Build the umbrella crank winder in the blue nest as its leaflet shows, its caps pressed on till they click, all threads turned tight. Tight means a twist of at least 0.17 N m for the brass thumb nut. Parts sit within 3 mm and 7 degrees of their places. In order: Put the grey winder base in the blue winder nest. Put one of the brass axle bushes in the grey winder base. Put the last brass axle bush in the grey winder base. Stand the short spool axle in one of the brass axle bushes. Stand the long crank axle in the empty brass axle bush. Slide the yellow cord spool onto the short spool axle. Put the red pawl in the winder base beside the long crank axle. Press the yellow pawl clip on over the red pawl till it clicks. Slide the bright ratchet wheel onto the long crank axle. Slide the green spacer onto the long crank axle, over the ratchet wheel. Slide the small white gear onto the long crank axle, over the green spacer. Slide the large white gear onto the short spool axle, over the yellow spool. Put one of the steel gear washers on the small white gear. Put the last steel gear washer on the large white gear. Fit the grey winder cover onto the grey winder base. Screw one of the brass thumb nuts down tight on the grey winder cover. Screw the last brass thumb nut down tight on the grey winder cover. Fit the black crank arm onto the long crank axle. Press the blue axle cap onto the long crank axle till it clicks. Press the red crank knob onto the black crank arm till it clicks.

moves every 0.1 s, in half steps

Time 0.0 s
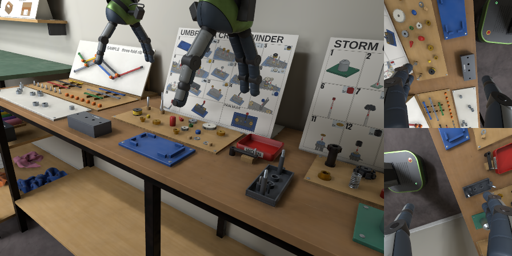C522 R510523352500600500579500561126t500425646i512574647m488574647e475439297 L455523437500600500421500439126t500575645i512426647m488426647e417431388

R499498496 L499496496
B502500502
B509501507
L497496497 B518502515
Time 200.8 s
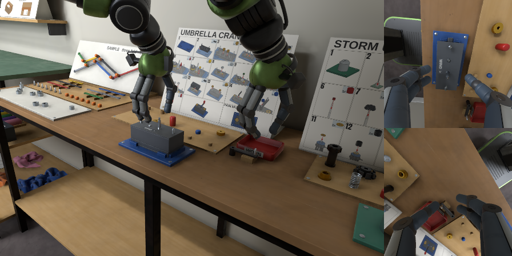C522 R538548377500600500406500466031t500475645i512523646m488523646e477463303 L480549403500600500558500582064t500541646i512460647m488460647e391463369

R497496499e498514496 Le495514498
Re495522493 Le490522498
Re495528493 Le490530498
Re494536492 Le490536498
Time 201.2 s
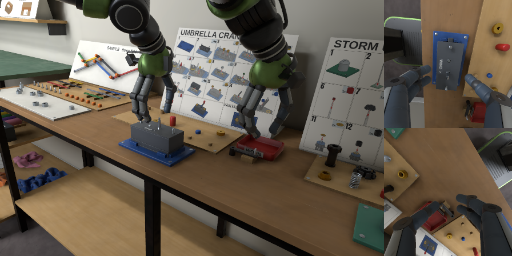C522 R538547377500600500406500466031t500475645i512523646m488523646e476466302 L479549403500600500558500582064t500541646i512460647m488460647e390466369

Re494540492 Le488542497
Re494546492 L499496498e488546497
Re494548492 Le488550497
Re495550493 Le490552498
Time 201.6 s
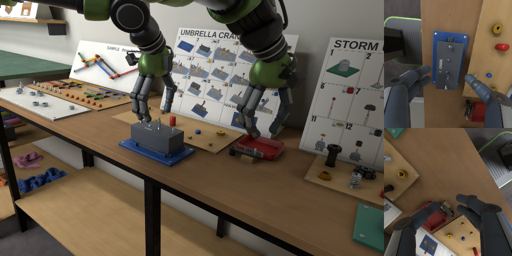C522 R538547377500600500406500466031t500475645i512523646m488523646e475474300 L480549403500600500558500582064t500541646i512460647m488460647e388474368

Re495552493 Le492552497
Re498552495 Le493552499
Re498550496 L500500500e495550498
Re499546498 Le496546500
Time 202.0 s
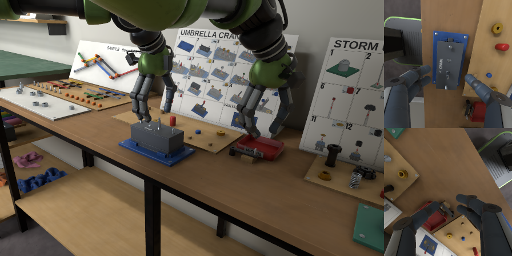C522 R538547377500600500406500466031t500475645i512523646m488523646e474483299 L480549403500600500558500582064t500541646i512460647m488460647e386483368

R499500498e499540498 Le497540499
Re500534500 Le497534499
Re500528500 L497500499e498528501
Le500522500
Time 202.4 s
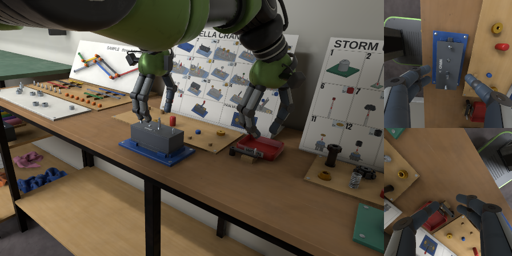C522 R538547377500600500406500466031t500475645i512523646m488523646e474489299 L480549403500600500558500582064t500541646i512460647m488460647e386490368

L497502499
hold
R498500501
L499500498
hold
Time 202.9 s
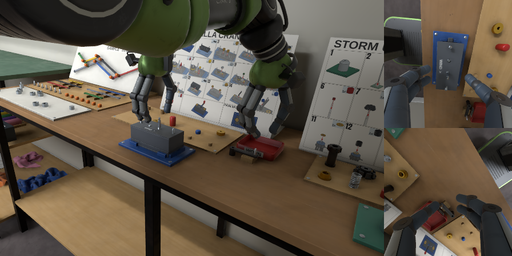C522 R538547377500600500406500466031t500475645i512523646m488523646e474491299 L480549403500600500558500582064t500541646i512460647m488460647e386491368

hold
R514500487500506500500 L496500515502490499500t500492500i500508500m500508500
R534500472500512500500 L495502533502480499500t500488500i500512500m500512500
R560500454500522500500 L492504552500470500500t500488500i500512500m500512500
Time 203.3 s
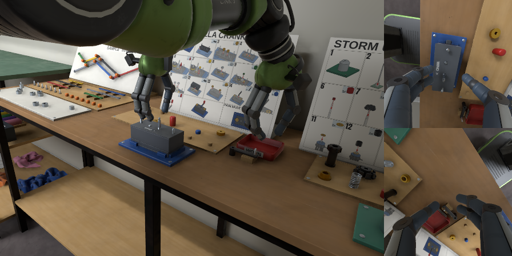C522 R541548375500600500405500470031t500475645i512523646m488523646e474491299 L479550407500600500552500586049t500533646i512467647m488468647e386491368

R577500442502528499500 L491506563500464500500t500492500
R574500445502526499500 L490506570500458500500t500494499i500504499m500504499
R556498458499520498500 L490506572502456499500i500504500m500504500
R531498475499512498500 L489506573500456500500t500495499i500504499m500504499
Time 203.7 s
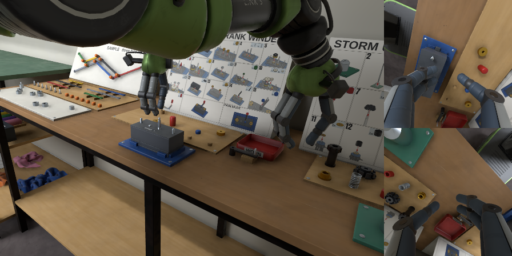C522 R553548366500600501401500484031t500475645i512523646m488523646e475491302 L478551419500600500529500596035t500526645i512474647m488474647e391491370

R512498488 L489506573503458501500t500490497i500508498m500508498
L489506573501458502500t500498500i500502500m500502500
L490508572503458501500t500494498i500506499m500506499
L490508570502458499500t500504502i500498501m500498501
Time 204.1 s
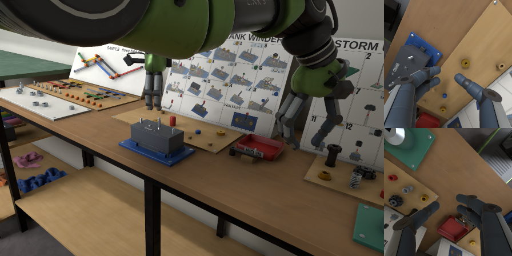C522 R554548365500600501401500485031t500475645i512523646m488523646e475491302 L476552432500600500504500600024t500520644i512479646m488479646e398490374

L491510568502458499500
L490520557500456500500
L492530545501456502500
L494538531501460502500
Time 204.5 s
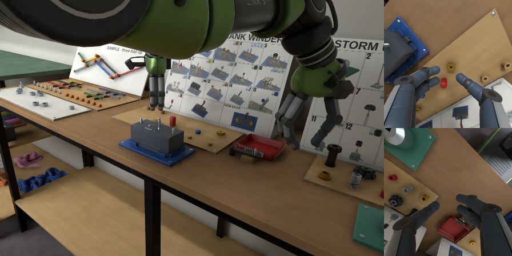C522 R554548365500600500401500485031t500475645i512523646m488523646e475491302 L475557442500600500478500597030t500524646i512477646m488477646e405489379

L497540517503466501500
L497530508502478499500
hold
L497504499500496500500
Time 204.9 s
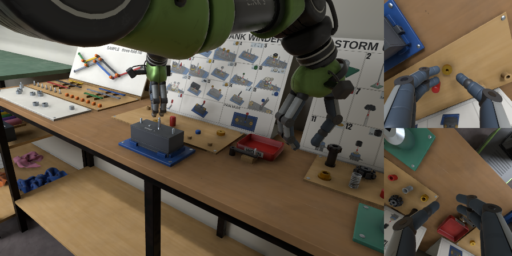C522 R554548365500600500401500485031t500475645i512523646m488523646e475491302 L475561443500600501465499594030t500524646i512477646m488477646e409488381

hold
hold
L500512500
L500524500
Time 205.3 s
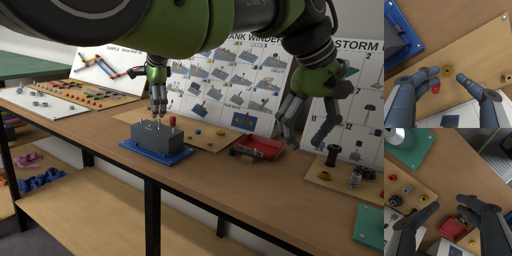C522 R554548365500600500401500485031t500475645i512523646m488523646e475491302 L475563443500600500465500594030t500524646i512477646m488477646e409488382

L499534498
L499536498
L499532498
L499522498
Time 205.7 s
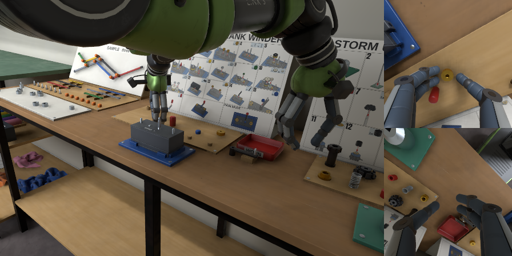C522 R554548365500600500401500485031t500475645i512523646m488523646e475491302 L475569443500600500465500594030t500524646i512477646m488477646e411487383

L499512498
hold
Lt500501500
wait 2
Lt500495500i500504500m500504500
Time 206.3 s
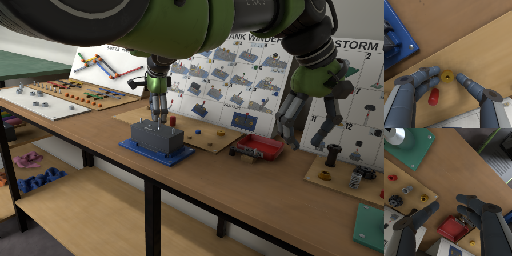C522 R554548365500600500401500485031t500475645i512523646m488523646e475491302 L475569443500600501465499594030t500524645i512477646m488477646e411487383

hold
hold
Lt500495500i500504500m500504500
Lt500495500i500504500m500504500
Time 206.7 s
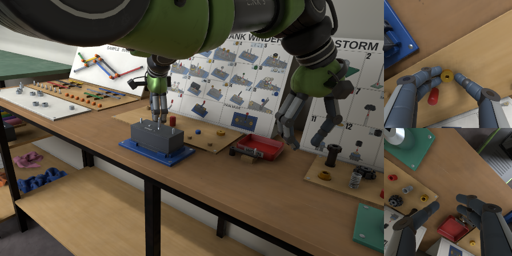C522 R554548365500600500401500485031t500475645i512523646m488523646e475491302 L475569443500600501465499594023t500521645i512481646m488481646e412487383

Lt500495500i500504500m500504500
Lt500495500i500504500m500504500
Lt500495500i500504500m500504500
Lt500499500i500499500m500504500
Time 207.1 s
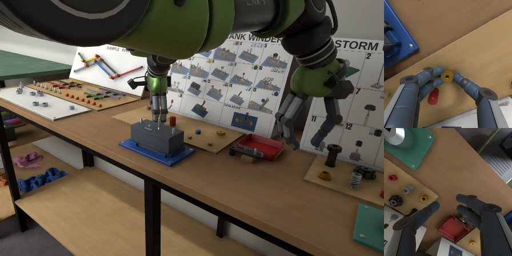C522 R554548365500600500401500485031t500475645i512523646m488523646e475491302 L475569443500600501465499594016t500518646i512484647m488485646e412487383

L497504497t500497499i500502500m500501500
Lt500491496i500506498m500505498
Lt500485494i500511496m500509496
L497496497t500484494i500512496m500510496
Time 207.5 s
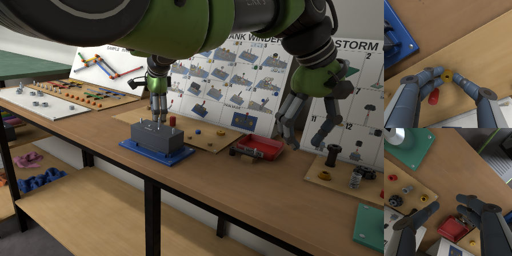C522 R554548365500600500401500485031t500475645i512523646m488523646e475491302 L475569443500600501465499594013t500516645i512485646m488486646e412487383

L497480499t500486494m500510496
L498454496i500511496
L501428493500498500500m500511496
L509422470i500512495
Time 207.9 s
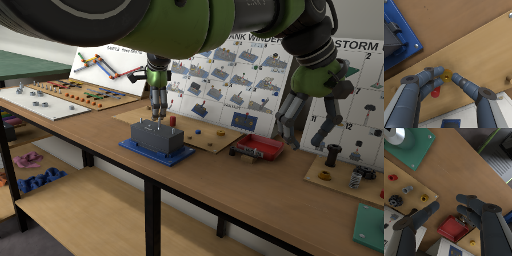C522 R554548365500600500401500485031t500475645i512523646m488523646e475491302 L475563443500600500465499594012t500514644i512485646m488486646e410488382

L523436437
L535458406500498500500
L543474385
L547482379
